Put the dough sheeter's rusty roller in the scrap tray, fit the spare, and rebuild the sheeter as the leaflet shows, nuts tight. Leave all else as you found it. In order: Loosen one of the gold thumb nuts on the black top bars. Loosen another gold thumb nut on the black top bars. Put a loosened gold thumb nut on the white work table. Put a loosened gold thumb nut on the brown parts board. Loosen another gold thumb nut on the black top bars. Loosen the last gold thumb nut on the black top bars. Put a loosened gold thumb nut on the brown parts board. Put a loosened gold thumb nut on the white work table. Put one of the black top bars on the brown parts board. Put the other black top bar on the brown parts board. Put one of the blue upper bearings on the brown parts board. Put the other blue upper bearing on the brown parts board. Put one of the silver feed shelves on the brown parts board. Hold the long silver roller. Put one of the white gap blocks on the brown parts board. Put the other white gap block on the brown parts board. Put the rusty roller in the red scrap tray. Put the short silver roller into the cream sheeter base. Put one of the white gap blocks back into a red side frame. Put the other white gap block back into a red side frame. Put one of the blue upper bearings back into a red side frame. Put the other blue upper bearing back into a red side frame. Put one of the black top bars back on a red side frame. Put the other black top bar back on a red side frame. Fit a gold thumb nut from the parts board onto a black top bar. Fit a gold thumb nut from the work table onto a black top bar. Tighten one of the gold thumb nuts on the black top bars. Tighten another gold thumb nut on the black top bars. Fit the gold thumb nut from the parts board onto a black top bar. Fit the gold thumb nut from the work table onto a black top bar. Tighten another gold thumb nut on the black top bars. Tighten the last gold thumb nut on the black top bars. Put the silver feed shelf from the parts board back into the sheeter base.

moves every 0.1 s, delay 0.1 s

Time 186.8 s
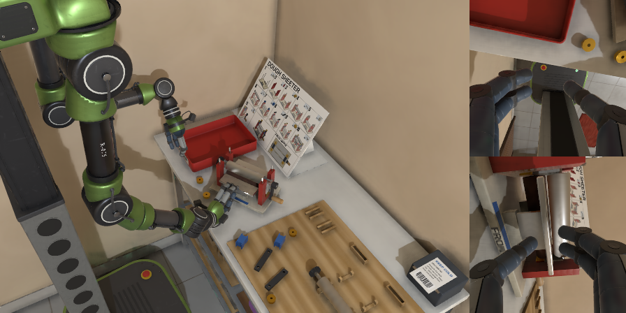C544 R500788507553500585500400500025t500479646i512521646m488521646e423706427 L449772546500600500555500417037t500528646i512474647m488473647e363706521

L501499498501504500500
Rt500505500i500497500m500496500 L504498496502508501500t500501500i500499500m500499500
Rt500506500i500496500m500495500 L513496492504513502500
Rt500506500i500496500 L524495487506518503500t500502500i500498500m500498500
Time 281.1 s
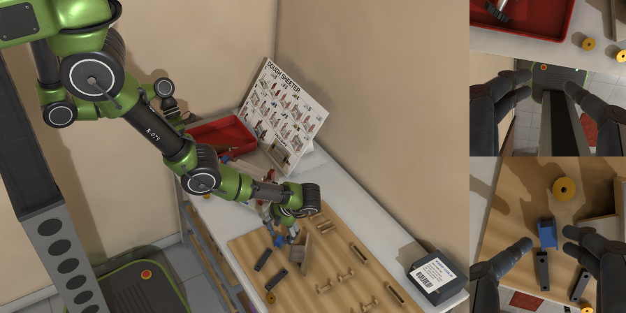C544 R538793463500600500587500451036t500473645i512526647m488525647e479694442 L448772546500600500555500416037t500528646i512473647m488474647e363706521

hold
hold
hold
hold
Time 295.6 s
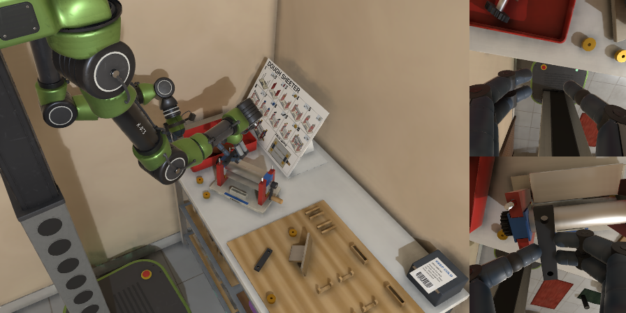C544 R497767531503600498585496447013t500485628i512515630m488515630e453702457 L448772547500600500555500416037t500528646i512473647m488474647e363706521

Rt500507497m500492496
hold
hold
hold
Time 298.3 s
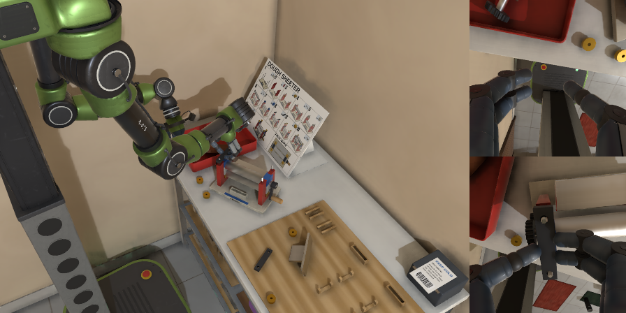C544 R492772536502600499585497447013t500484628i512514630m488514630e453701460 L448772546500600500555500416037t500528646i512473647m488474647e363706521

Rt500499500i500501500m500501500
Rt500498500i500502500m500502500
R499498499t500497500i500503500m500503500
R499492499t500496500i500504500m500504500
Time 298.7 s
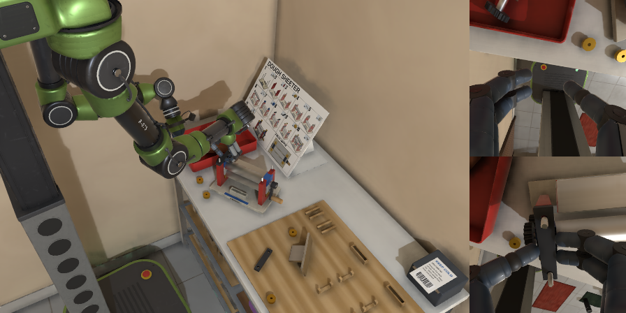C544 R492775536502600499585497448017t500482628i512516630m488516631e454700461 L448772546500600500555500416037t500528646i512473647m488474647e363706521

R499483499t500495500i500505500m500506500
R500472499t500497501
R501467496501499500500t500498501m500503500
R506476480501497501500
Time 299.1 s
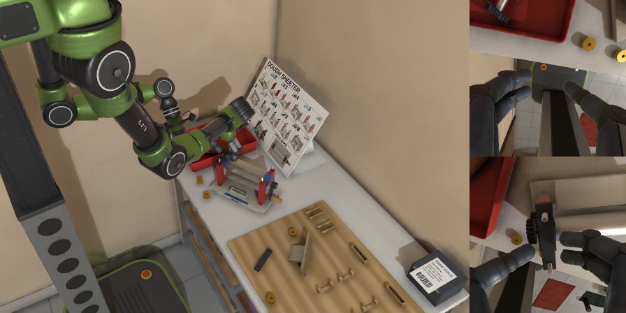C544 R492769536502600499585497448027t500478629i512521630m488521631e453701460 L448772546500600500555500416037t500528646i512473647m488474647e363706521

R513492461501495502500
R519506444500495502500
R522514435500496501500t500499500i500501500
R523518432500497500500
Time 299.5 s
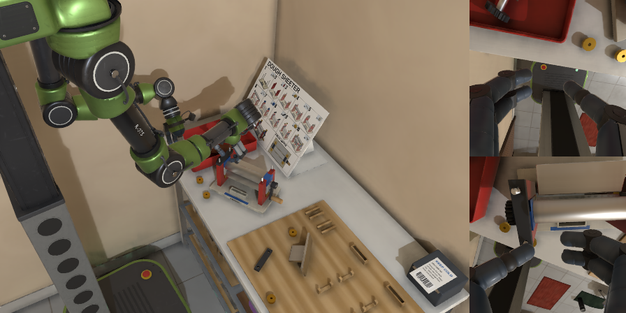C544 R496766524501600500588499452028t500477629i512522630m488522631e452702455 L448772547500600500555500416037t500528646i512473647m488474647e363706521

R523520431
R523520431
R523520431
R523520431498501499500
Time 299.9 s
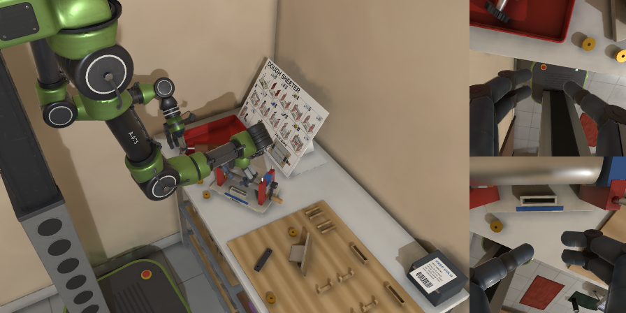C544 R504773502501600501589500454029t500476629i512522630m488522631e449704446 L448772546500600500555500416037t500528646i512473647m488474647e363706521

R523520431
R523520430498502499500
R523519430499502499500m500501500
R523519431499503499500
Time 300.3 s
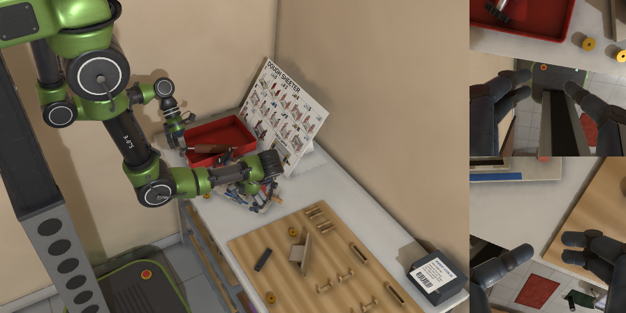C544 R512779480501600500588499452029t500476629i512522630m488522631e448705441 L448772546500600500555500416037t500528646i512473647m488474647e363706521

R524519431499503499500
R524521432499503500500
R522523436499503500500
R517526449499502501500
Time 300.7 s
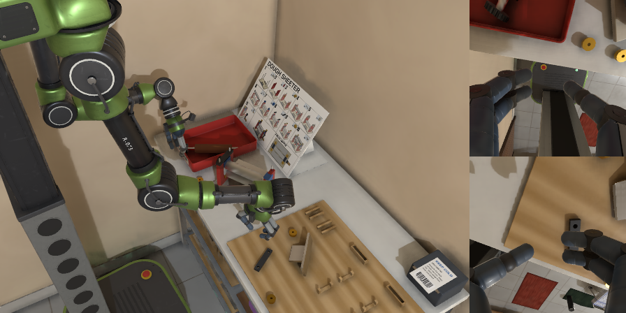C544 R520786458501600500586499450029t500476629i512522630m488523631e452705437 L448772546500600500555500416037t500528646i512473647m488474647e363706521

R512526464499502501500
R507519480
hold
hold
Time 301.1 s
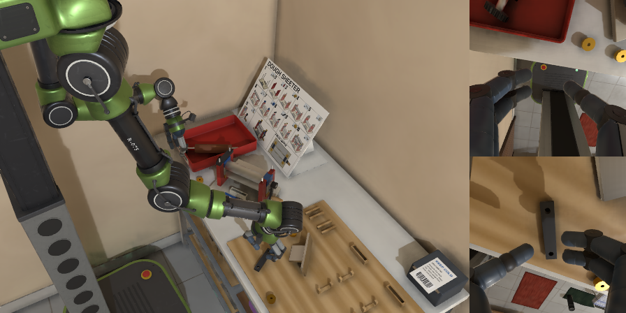C544 R524794447500600500585500448029t500476629i512522630m488523631e460703435 L449772546500600500555500416037t500528646i512473647m488474647e363706521

hold
hold
R499500500
hold
R499505500
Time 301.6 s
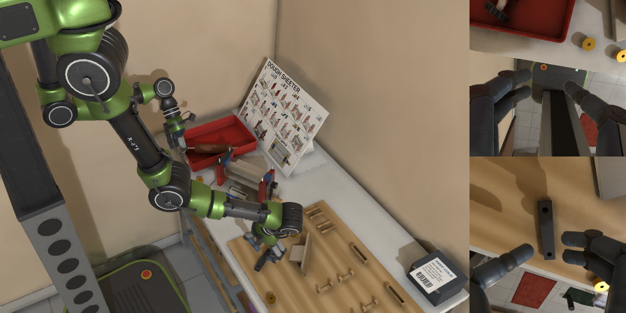C544 R524794447500600500585500448029t500476629i512522630m488523631e461702435 L448772546500600500555500416037t500528646i512473647m488474647e363706521

R499514500
R499522500
R499526499501501500500
R499522499
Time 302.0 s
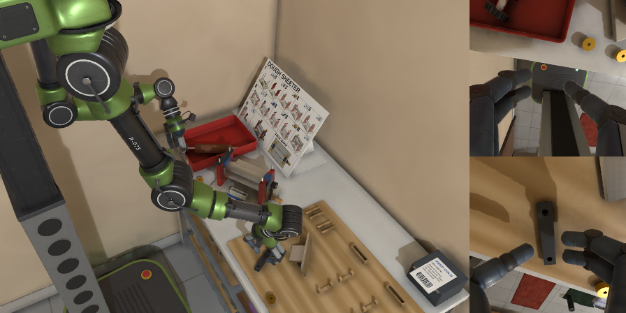C544 R524798447500600500585500448029t500476629i512522630m488523631e463702435 L448772546500600500555500416037t500528646i512473647m488474647e363706521

R499514499
hold
hold
hold
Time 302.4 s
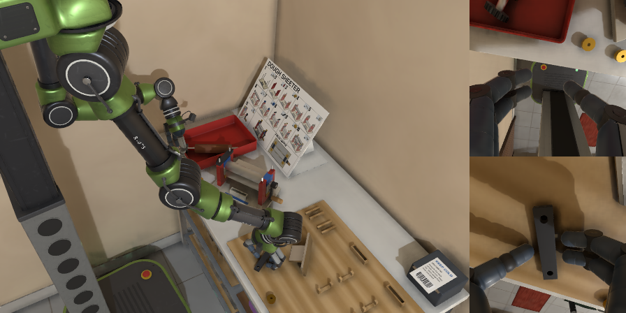C544 R524803446499600500585501447029t500476629i512522630m488523631e467700435 L449772546500600500555500416037t500528646i512473647m488474647e363706521

hold
Rt500504501i500495500m500495500
hold
Rt500504501m500495500
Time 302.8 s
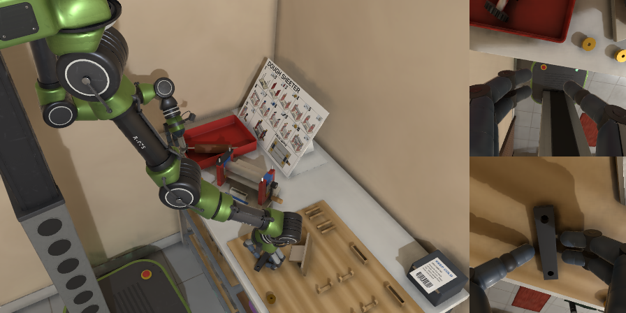C544 R524803447499600501585501447026t500478629i512520630m488521631e467700435 L448772546500600500555500416037t500528646i512473647m488474647e363706521

Rt500504500i500495500m500495500
Rt500504500i500495500m500495500
Rt500504500m500495500
Rt500502501i500500501m500495500
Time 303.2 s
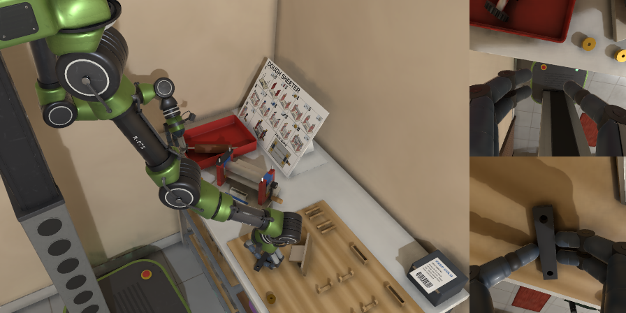C544 R524804447499600501585501447016t500483629i512515631m488515631e467700435 L448772546500600500555500416037t500528646i512473647m488474647e363706521

Rt500502499i500498499m500498499
Rt500506496i500495497m500495497
Rt500510494i500492496m500493495
Rt500509495
R500499500t500509496
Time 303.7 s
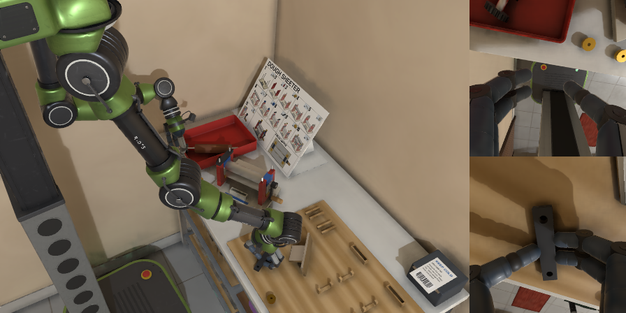C544 R524804446500600500585501447013t500484628i512514630m488514630e467700435 L449772546500600500555500416037t500528646i512473647m488474647e363706521

R499498500m500493497
R499497500
R499494500
R499489500
R500483506
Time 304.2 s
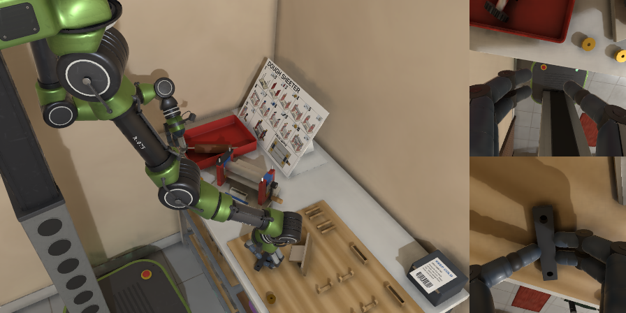C544 R524803446500600500585500447013t500484628i512514630m488514630e467700435 L449772546500600500555500416037t500528646i512473647m488474647e363706521

R502476517
R505471533500500501500
R508467548
R511465557501500501500
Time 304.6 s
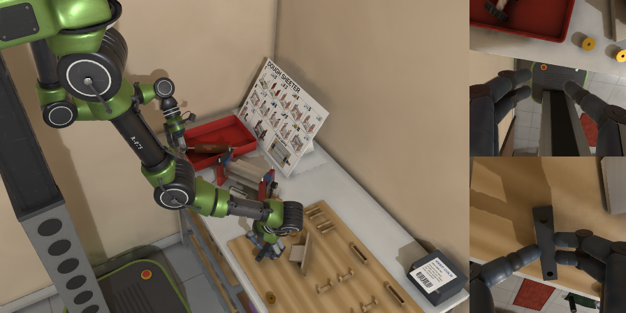C544 R525796453499600500585501447013t500484628i512514630m488514630e463702436 L448772546500600500555500416037t500528646i512473647m488474647e363706521

R512463562
R513462563
R512461564
R510462564
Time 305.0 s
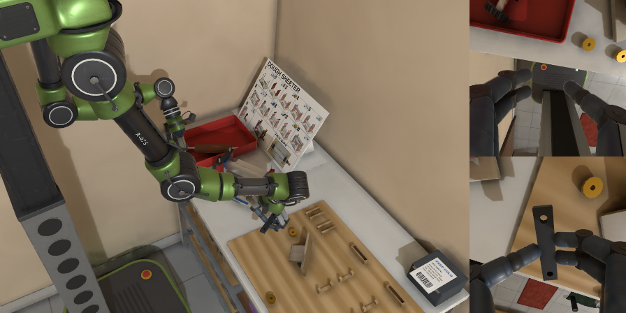C544 R530784472499600500585501447013t500484628i512514630m488514630e465701442 L449772546500600500555500416037t500528646i512473647m488474647e363706521

R509463565500499499500
R507465565
R505468566499500498500
R502474562499500497500
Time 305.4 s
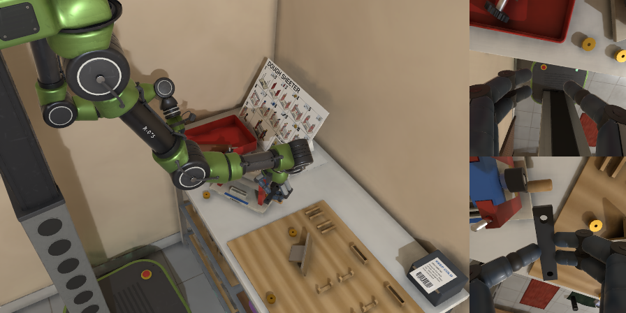C544 R533773493500600500585500448013t500484628i512514630m488514630e470698449 L449772546500600500555500416037t500528646i512473647m488474647e363706521

R500481552498501497500
R499487537499500497500
R499492521
hold
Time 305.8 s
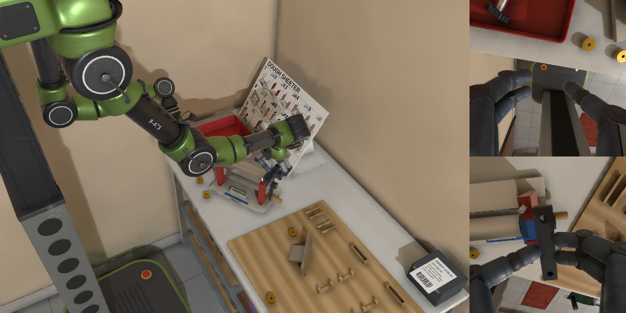C544 R533767509503600498585496447013t500484628i512514630m488514630e473694457 L448772546500600500555500416037t500528646i512473647m488474647e363706521

hold
hold
hold
R493500503501501500500
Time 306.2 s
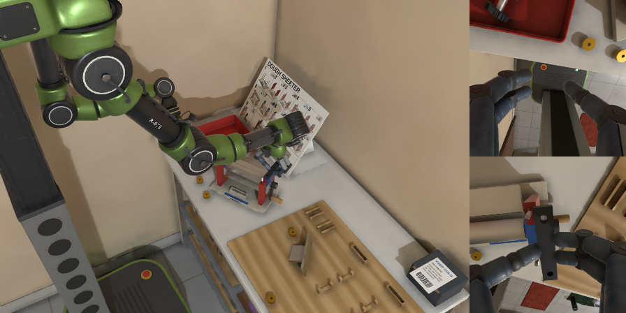C544 R533766511503600498585496447013t500484628i512514630m488514630e473694458 L448772546500600500555500416037t500528646i512473647m488474647e363706521

R487501506502501500500
R486502507
R490503504
R495506502
